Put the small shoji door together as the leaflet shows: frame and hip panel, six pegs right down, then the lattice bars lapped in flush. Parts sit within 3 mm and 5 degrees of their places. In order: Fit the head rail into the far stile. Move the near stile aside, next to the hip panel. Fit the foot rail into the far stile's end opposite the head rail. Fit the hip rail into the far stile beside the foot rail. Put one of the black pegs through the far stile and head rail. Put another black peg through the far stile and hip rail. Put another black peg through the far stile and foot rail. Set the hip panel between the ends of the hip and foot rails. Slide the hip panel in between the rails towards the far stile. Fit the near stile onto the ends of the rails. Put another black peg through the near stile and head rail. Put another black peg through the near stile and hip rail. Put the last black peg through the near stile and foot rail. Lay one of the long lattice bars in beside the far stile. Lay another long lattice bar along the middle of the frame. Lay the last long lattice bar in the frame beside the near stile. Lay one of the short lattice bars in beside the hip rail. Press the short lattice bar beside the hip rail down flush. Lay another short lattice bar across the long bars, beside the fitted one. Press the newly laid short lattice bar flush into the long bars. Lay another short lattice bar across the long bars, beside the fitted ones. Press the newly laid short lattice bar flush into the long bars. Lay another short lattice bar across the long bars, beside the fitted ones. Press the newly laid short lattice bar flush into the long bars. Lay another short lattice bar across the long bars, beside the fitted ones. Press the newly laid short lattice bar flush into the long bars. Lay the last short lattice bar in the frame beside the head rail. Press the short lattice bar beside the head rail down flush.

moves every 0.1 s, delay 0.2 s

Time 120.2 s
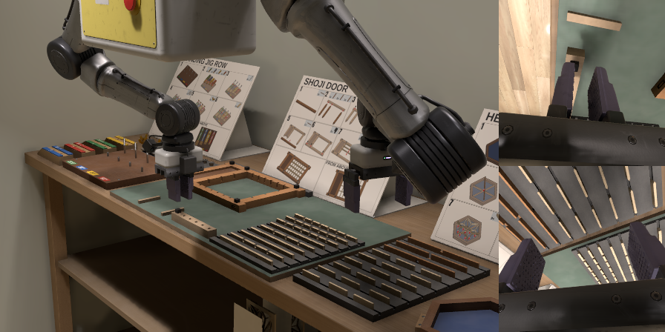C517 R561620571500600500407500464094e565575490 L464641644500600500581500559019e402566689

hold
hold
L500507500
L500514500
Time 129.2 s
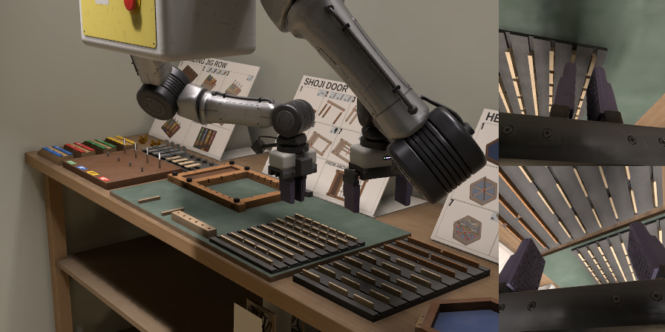C517 R561620571500600500407500464094e564575490 L530641636500600500581500559016e458588674

L525505472
L517503481
L508502491
hold
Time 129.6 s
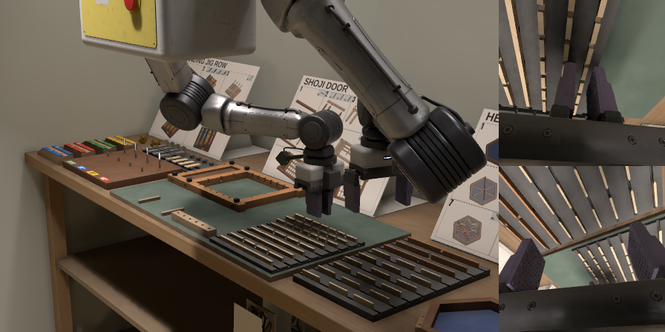C517 R561620571500600500407500464094e565575490 L541643624500600500581500559016e470590664

hold
hold
L502507502
L503515503
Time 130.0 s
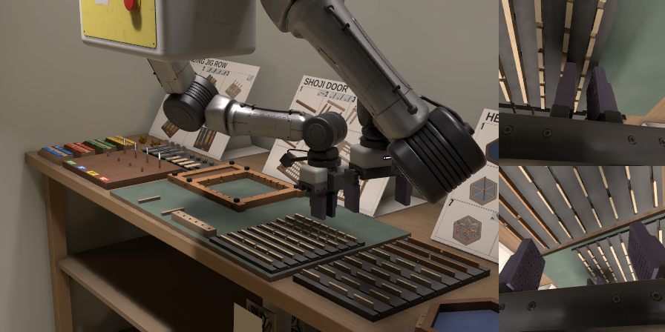C517 R561620571500600500407500464094e565575490 L542644623500600500581500559016e471590663

L502517502
L500514500
L500508500
L500503500
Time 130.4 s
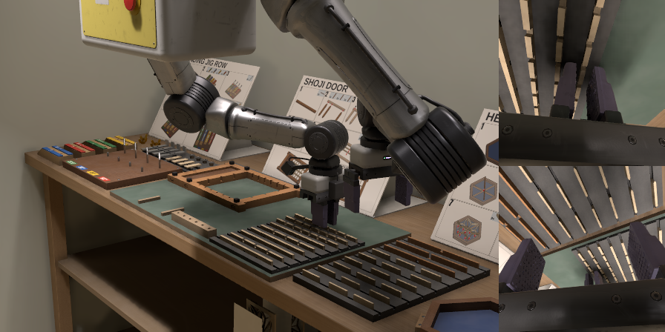C517 R561620571500600500407500464094e564575489 L542650624500600500581500559016e471591662

hold
L500500500500500500484
hold
hold
hold
